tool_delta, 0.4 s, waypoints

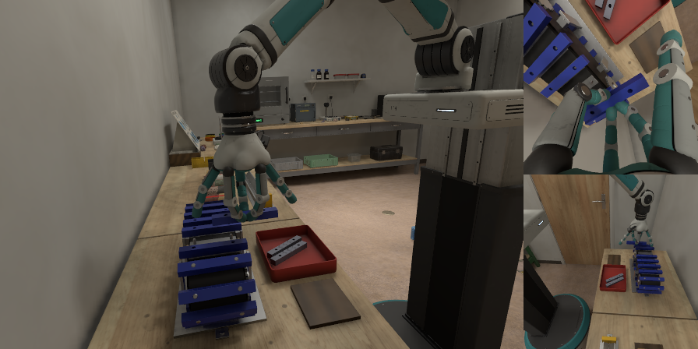R -40 207 502, 1 100 0, 18 0 -98, 13, tips 0 -15 145, 100 -32 140, 8 12 145, -8 13 145, -90 -29 145. Base. Camera 407, -1 26 97, 100 4 0

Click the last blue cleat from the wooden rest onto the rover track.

R440474519500499498487t500526480i500500500m488478483r512479483l500500500 B500500500
